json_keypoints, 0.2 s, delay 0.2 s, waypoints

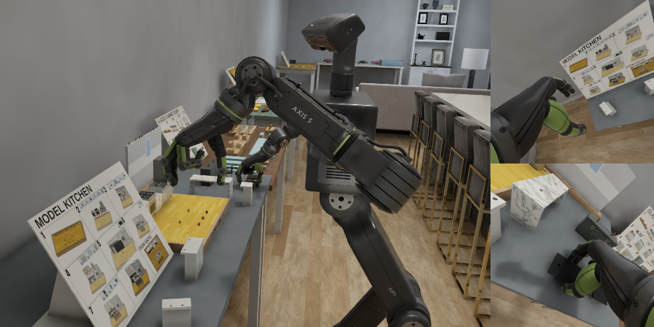R 324 -462 -6, 4 0 -100, 100 -2 4, 50, tips 15 14 124, 24 79 126, 6 79 125, -10 40 66, -22 40 59. L 299 498 318, -1 0 -100, -98 -17 1, 73, tips 15 -3 125, 24 -91 126, 7 -91 125, -10 -40 66, -21 -39 60. Base. Camera 90 1333 598, 13 -95 -28, -99 -15 4
{"right": {"points": [319.5, -462.2, 113.8, 289.2, -461.6, -7.5, 359.1, -462.6, -4.7], "thumb": [15.0, 14.2, 124.3], "index": [23.8, 79.4, 125.5], "middle": [6.3, 78.8, 125.5], "ring": [-9.8, 39.9, 66.0], "little": [-21.6, 39.5, 59.0]}, "left": {"points": [299.8, 497.2, 437.8, 253.1, 489.5, 318.1, 345.0, 505.7, 317.6], "thumb": [15.1, -2.7, 124.6], "index": [23.8, -91.2, 125.7], "middle": [6.7, -90.8, 125.4], "ring": [-10.1, -40.0, 66.0], "little": [-21.5, -38.8, 59.5]}, "base": [0.0, 0.0, 0.000]}

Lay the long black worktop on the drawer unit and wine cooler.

{"right": {"points": [319.7, -462.2, 114.1, 297.9, -461.9, -6.8, 351.1, -462.3, -4.7], "thumb": [15.0, 18.4, 123.9], "index": [23.9, 75.6, 125.1], "middle": [6.3, 75.2, 125.5], "ring": [-9.8, 39.9, 65.5], "little": [-21.1, 39.3, 58.1]}, "left": {"points": [298.4, 497.5, 437.9, 252.2, 490.1, 317.9, 344.6, 505.7, 317.9], "thumb": [15.0, -2.8, 124.6], "index": [23.8, -91.0, 125.7], "middle": [5.9, -91.5, 125.4], "ring": [-10.1, -39.9, 66.0], "little": [-21.3, -38.8, 59.6]}, "base": [0.4, 0.1, 0.000]}
